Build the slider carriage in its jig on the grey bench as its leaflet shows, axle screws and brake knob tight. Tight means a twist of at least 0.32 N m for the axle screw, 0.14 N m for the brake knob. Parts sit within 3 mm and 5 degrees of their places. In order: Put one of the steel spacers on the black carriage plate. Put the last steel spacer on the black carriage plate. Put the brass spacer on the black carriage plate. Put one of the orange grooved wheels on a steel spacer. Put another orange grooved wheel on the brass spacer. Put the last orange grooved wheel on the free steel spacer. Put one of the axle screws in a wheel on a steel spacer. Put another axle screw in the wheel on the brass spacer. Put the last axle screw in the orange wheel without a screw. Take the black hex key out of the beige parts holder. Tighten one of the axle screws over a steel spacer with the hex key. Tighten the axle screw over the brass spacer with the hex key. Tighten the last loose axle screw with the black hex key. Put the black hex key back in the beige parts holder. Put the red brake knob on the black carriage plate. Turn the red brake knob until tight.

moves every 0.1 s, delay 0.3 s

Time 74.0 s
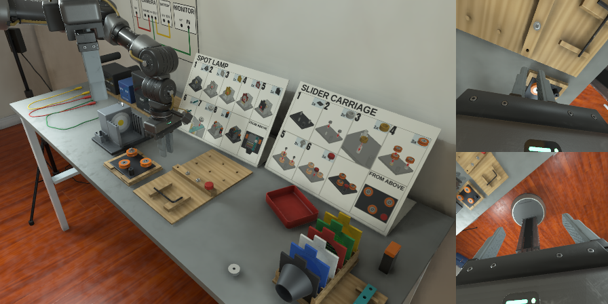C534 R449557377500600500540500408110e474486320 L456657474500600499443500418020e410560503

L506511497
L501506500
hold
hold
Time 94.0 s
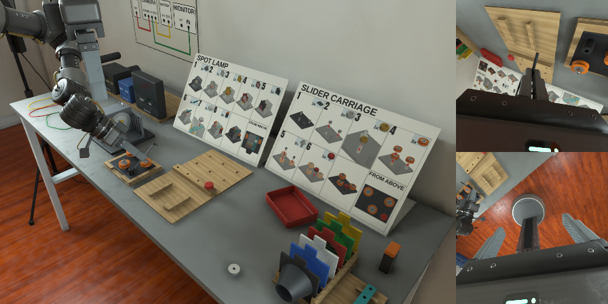C534 R449557377500600500540500408110e474487320 L440648458571570501462537585004e376575521

L485512516456481493500
L490513510466487495500
L496511504478492498500
L499507500489496499500
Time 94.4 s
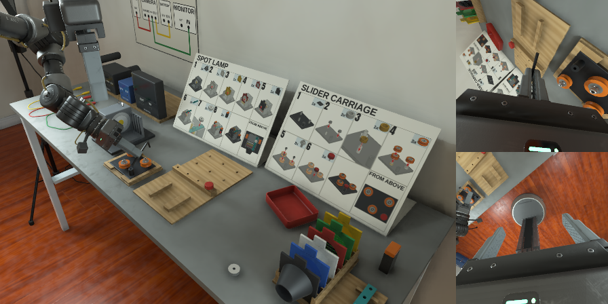C534 R450557377500600500540500408110e474486320 L435650464580559489452574547004e357579525

hold
L500501500
hold
hold
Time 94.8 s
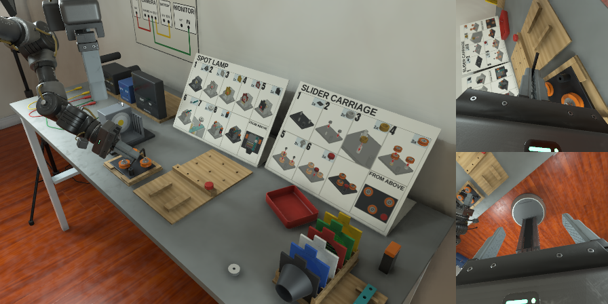C534 R450557377500600500540500408110e474486320 L432654467585550481451587511004e350582524

hold
L500500499
hold
hold
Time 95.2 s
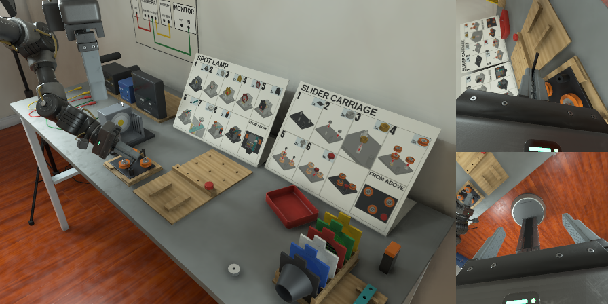C534 R449557377500600500540500408110e474486320 L432654467585550481452587511004e350582524

L499501500500501500500
L499502500500502500500
L499503500
L500503500
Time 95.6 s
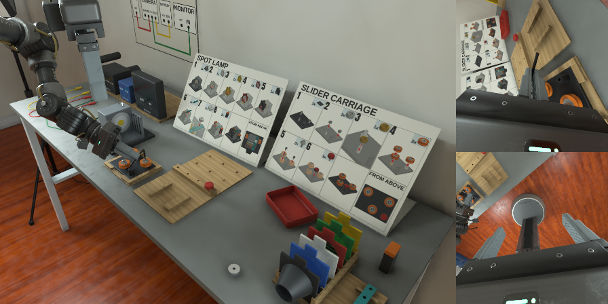C534 R450557377500600500540500408110e474486320 L432655466585550481452587511004e350582524

L500503500
L500503500
hold
L500501500
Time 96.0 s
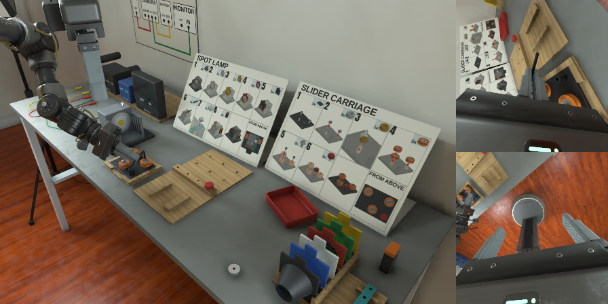C534 R450557377500600500540500408110e474486320 L432656466584550480452587512004e350582524

hold
hold
L500500500500500500518
hold
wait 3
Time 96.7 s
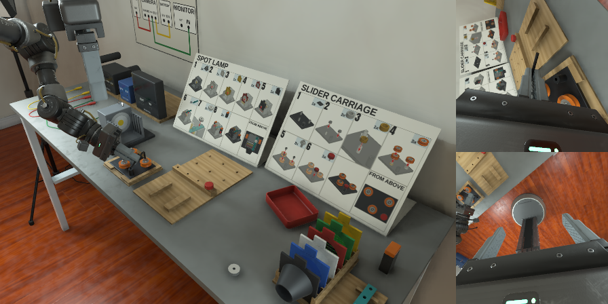C534 R450557377500600500540500408110e474486320 L432656466584550480452587512004e350583524

hold
L499499500
L495497501
L493495502501500504500e500490505
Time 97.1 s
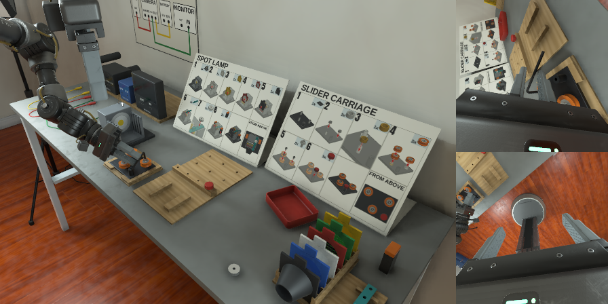C534 R450557377500600500540500408110e474486320 L432657467584550480452587512022e350583524

L494492502503500516500
L498490502505500526478
L505492503507500529500
L512495504508501528500
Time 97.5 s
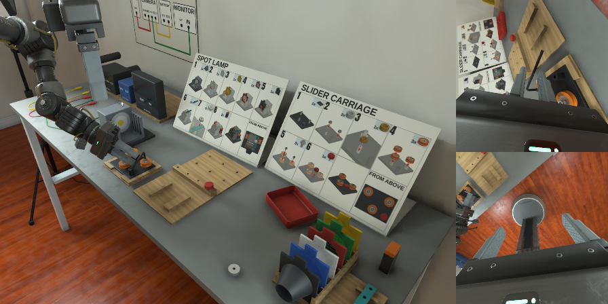C534 R449557377500600500540500408110e474487320 L430655467582554480448584513022e349581525

L515496505508501527500e577450491
L516500506508500531500e592449475
L518503508510500537500e598456457
L516508508512499538500e584479451
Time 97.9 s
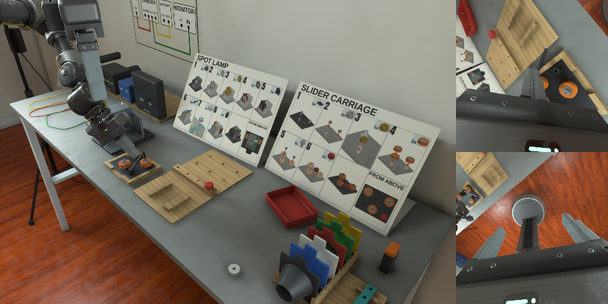C534 R449557377500600500540500408110e474486320 L432653468556581485421558519000e364564529

L509516505510498531500e561501454
L501520501506499520500e537510467
L499513500e519505482
L499504500501500503500e506502494
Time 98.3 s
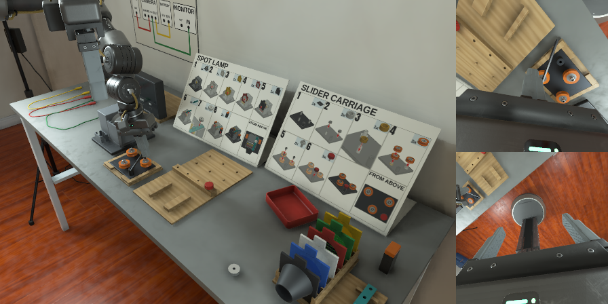C534 R450557377500600500540500408110e474486320 L439655470513599497404513524000e399549516

Le501500499
hold
L500500499
hold
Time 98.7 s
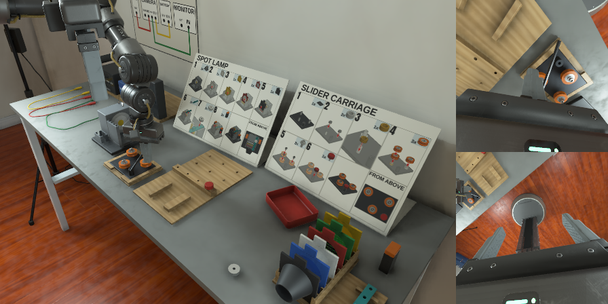C534 R449557377500600500540500408110e474487320 L439660471500600500403500524000e408551507

L497500499500499500500
L492500498500498500500
L486500498500496500500
L480500499500495500500
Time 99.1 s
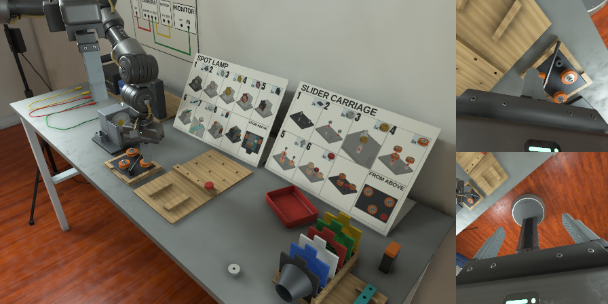C534 R450557377500600500540500408110e474486320 L439660470500600500403500523000e408551507

L477500504500494500500
L475500511500493500500
L478500523500492500500
L486500535500490500500e473496521
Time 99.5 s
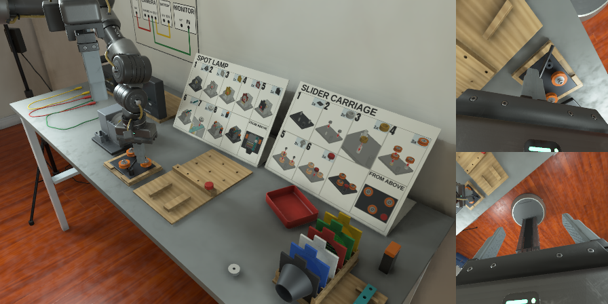C534 R450557377500600500540500408110e474487320 L432660470500600500402500518000e406552509

L501500540499488500500e479493516
L520500536500488500500
L534500522500488500500
L542500502500488500500
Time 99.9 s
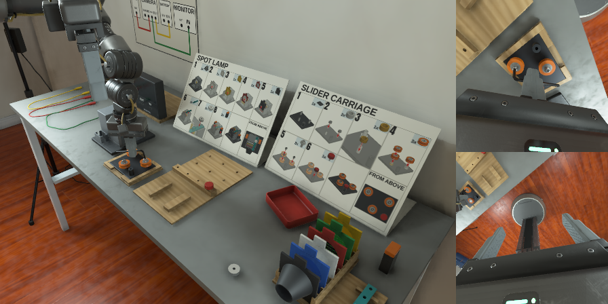C534 R449557377500600500540500408110e474487320 L425660480500600500400500505000e397552517

L537500483500488500500
L525500466501488500500
L506500460501488500500
L485500461500489499500e509504491
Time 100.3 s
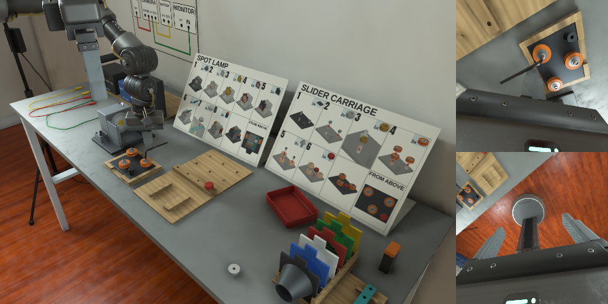C534 R450557377500600500540500408110e474487320 L439660487500600499401500488000e398551516

L469500473500488499500e496503503
L459500492500488500500
L461500512499488500500
L471500530499489500500
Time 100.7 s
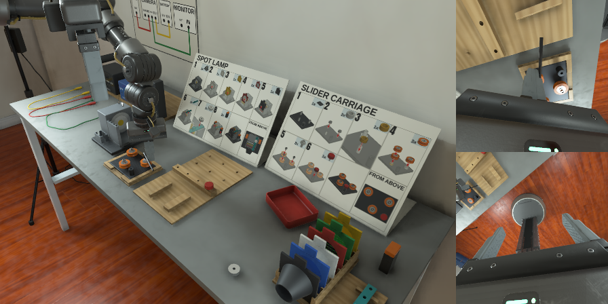C534 R450557377500600500540500408110e474487320 L439660472500600500404500471000e406554509

L488500539500488501500
L508501540500488501500
L527500531500488500500
L540500514500488500500e517498489
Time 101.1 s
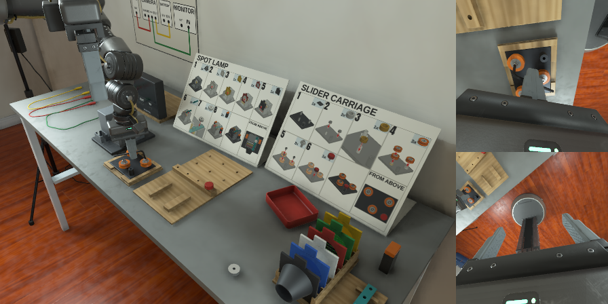C534 R449557377500600500540500408110e474487320 L425660478501600500411501455000e396555517

L541499493500488500500e530501479
L533499474501489500500
L516500462501489500500
L496500459500488500500
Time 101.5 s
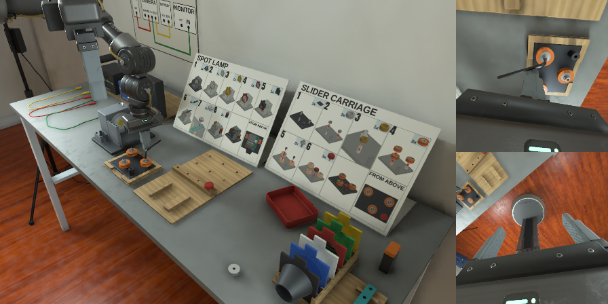C534 R449557377500600500540500408110e474486320 L436660488500600500420500440000e395554518

L477500466500488500500
L463500481500488499500
L459500501500488499500e477503518
L464501521499488500500e469498524
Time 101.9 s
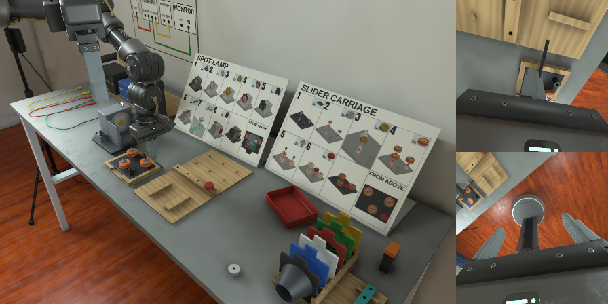C534 R450557377500600500540500408110e474486320 L441660473500600500431500427000e404557510

L479500535499489500500e469494523
L497501542500488501500
L517500537500488501500
L534500523500488500500
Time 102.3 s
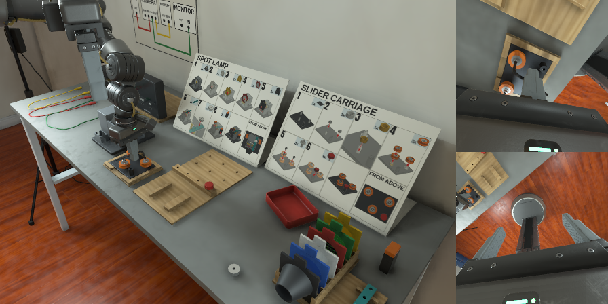C534 R450557377500600500540500408110e474486320 L426660476501600500445500417000e396558516

L541500504500488500500
L538500483500488500500
L526500468500488500500
L508499459501489500500e520507482
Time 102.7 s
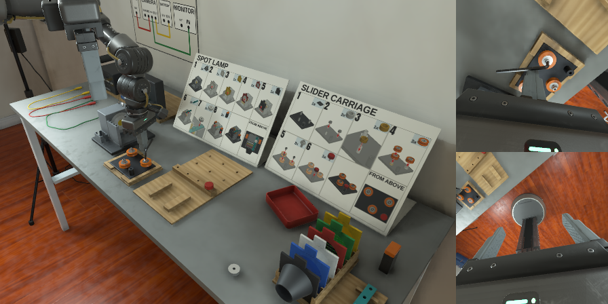C534 R449557377500600500540500408110e474486320 L434660488500600500460500409000e392557519

L487499462501488500500e510505490
L469500472500488499500e496505502
L460501490500488499500
L459501511499488500500
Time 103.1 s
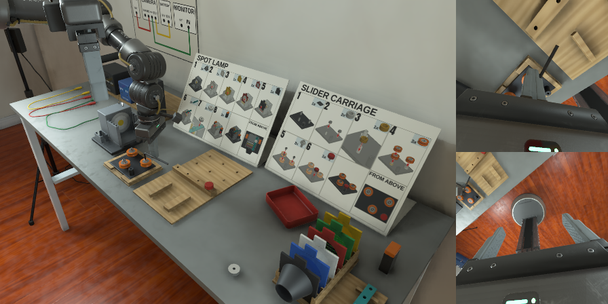C534 R450557377500600500540500408110e474486320 L442660475500600500475500403000e402560511

L470500528499488500500
L487500539500489500500
L507500539500489501500
L527500532500488501500
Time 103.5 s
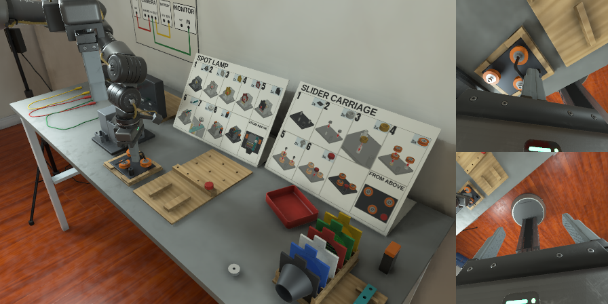C534 R450557377500600500540500408110e474487320 L426660476501600500495500400000e393561517

L536500518500489500500
L534500502500491500500e522499486
L527499492500493500500
L519499488501494500500
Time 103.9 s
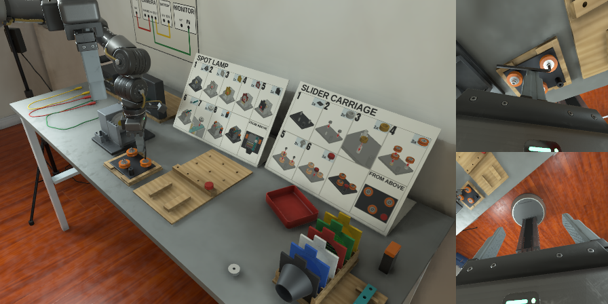C534 R449557377500600500540500408110e474487320 L432661488500600500510500400000e389560520

L511500489500496500500
L505500494500498499500
hold
hold
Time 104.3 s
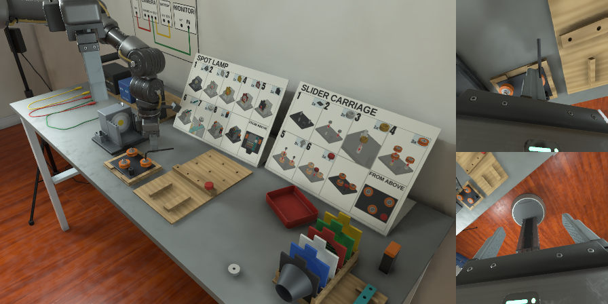C534 R450557377500600500540500408110e474486320 L442661485499600500519500402000e397560514

hold
L498496502
L496490504500500501500
L496484503499500503500
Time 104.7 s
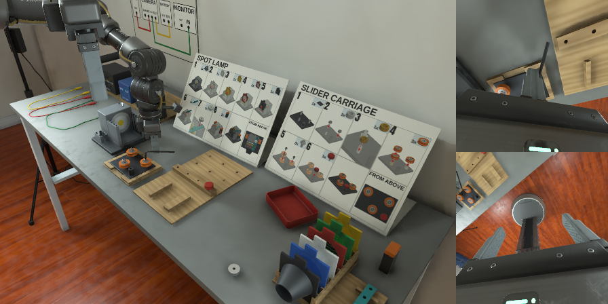C534 R450557377500600500540500408110e474486320 L442661485500600500520500402000e398561514

L496482499499500506518
L494485492499500507500
L492491486499500507500
L491500486499500507500
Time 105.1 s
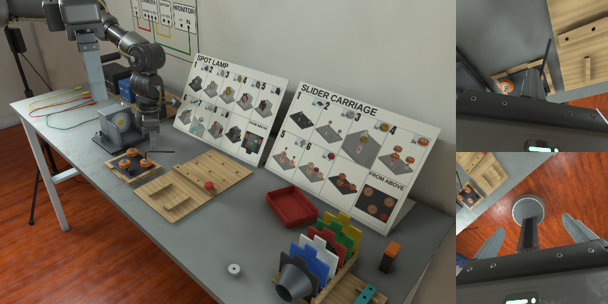C534 R450557377500600500540500408110e474486320 L441656486498600499520500402000e397558515

L493505489499500506500
L495505495499500504500
hold
hold
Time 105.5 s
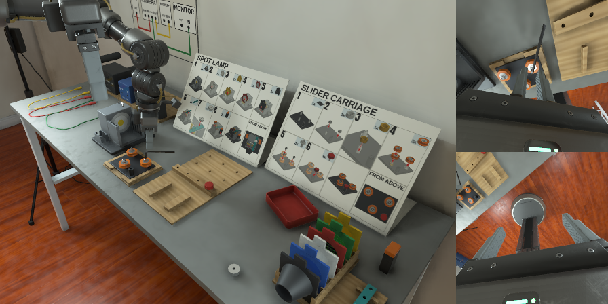C534 R450557377500600500540500408110e474486320 L438654481488599498520500402018e401557512

L500500499
hold
L500504500
L499510501
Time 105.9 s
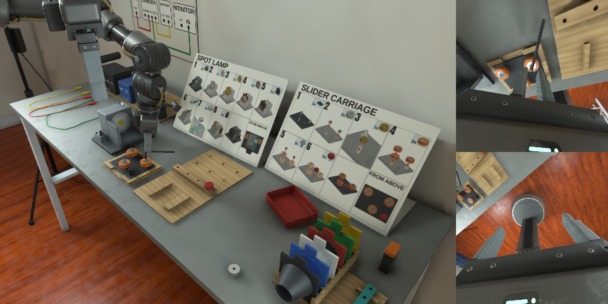C534 R450557377500600500540500408110e474486320 L437654480486599497520500402018e402558511

L498514501
L498515501
L498512500
hold
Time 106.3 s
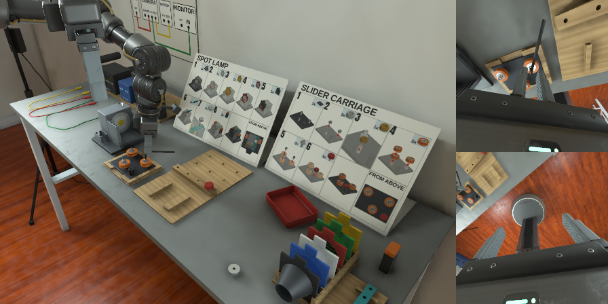C534 R450557377500600500540500408110e474486320 L437657480486599497520500402018e402559511

hold
hold
L500500500500500500482
hold
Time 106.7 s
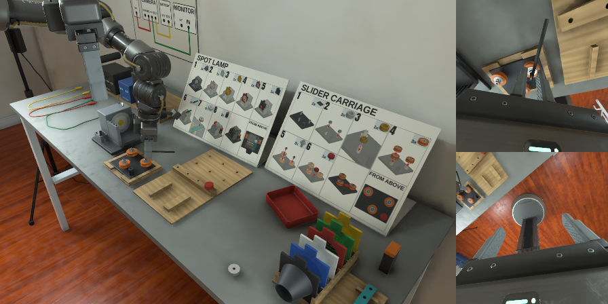C534 R450557377500600500540500408110e474486320 L437661480486599497520500402018e402562510

hold
hold
hold
hold
hold
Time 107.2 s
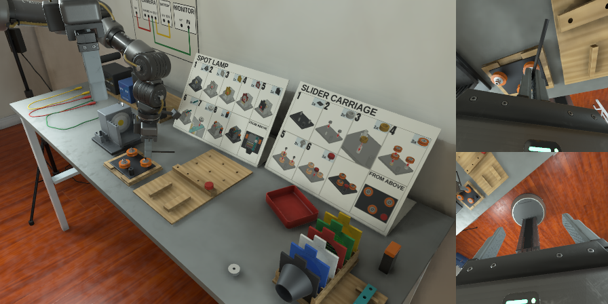C534 R450557377500600500540500408110e474486320 L437661480486599497520500402005e402562510

hold
L499500499501509495500e496495505
L499500498501520490500
L498500497500533489500
L498500497499542492500
L498500497499546496500e498491504
L498500497499546499500
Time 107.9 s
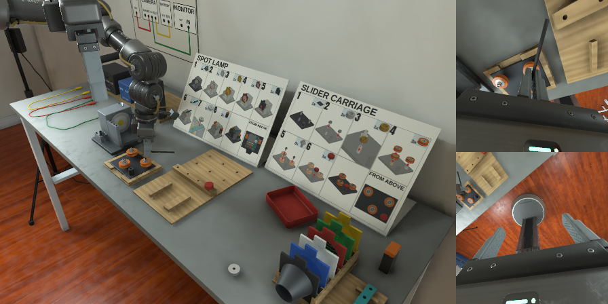C534 R450557377500600500540500408110e474487320 L436661480492600500507500400004e400560512

L498501497500542500500
L498500498500536501500
L499500499500527500500
L499500500500517500500
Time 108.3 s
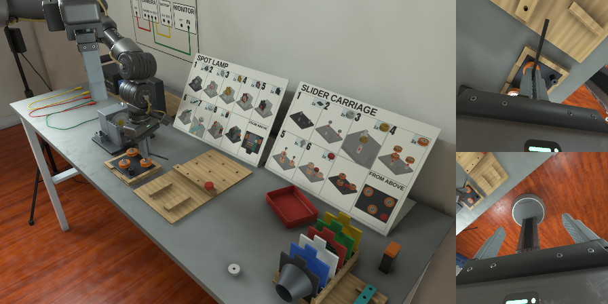C534 R450557377500600500540500408110e474487320 L436661478500600500442500419004e399557514

L500500500501509500500
hold
hold
L501500501501491500500
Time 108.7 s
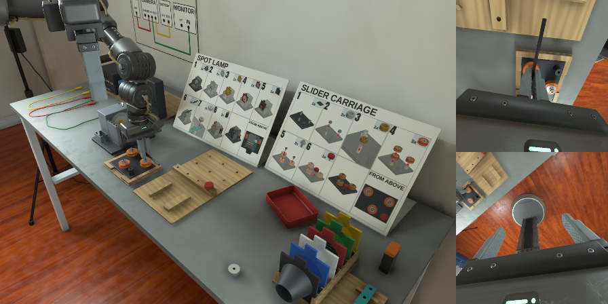C534 R450557377500600500540500408110e474487320 L435661478500600499420500440005e399556514

L501499501501481500500e501500499
L500494501500484500500
L498488500500496500500
L492488499500517500500
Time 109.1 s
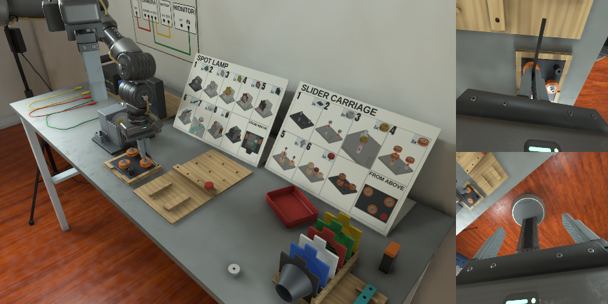C534 R450557377500600500540500408110e474486320 L435661478500600500421500438005e399557514

L486491498500535500500
L481495498500546500500
L480497498500549500500e495491505
L480499498500550500500e496489505
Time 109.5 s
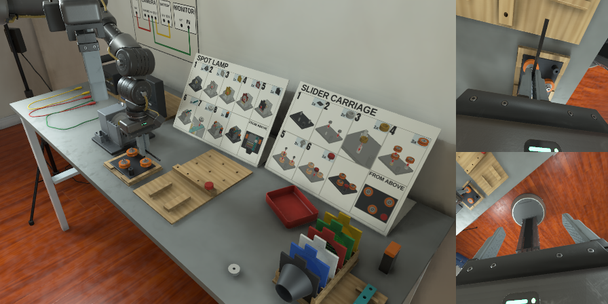C534 R450557377500600500540500408110e474486320 L434657478500600500424500435004e399554515

L480499498500551500500
L480500498500551501500
L481501498500549500500e492503504
L482503498500545500500e489508506
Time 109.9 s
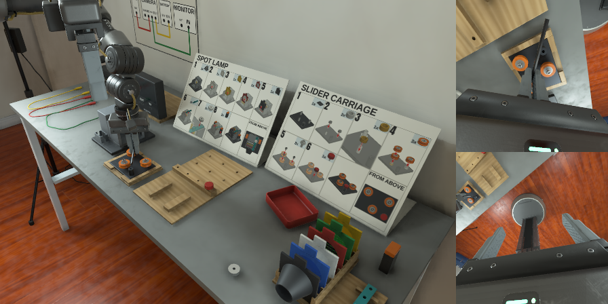C534 R450557377500600500540500408110e474486320 L426656477500600500400500496004e397550517

L485504499500539500500
L489504499500527500500
L494504499500517500500
L497503499
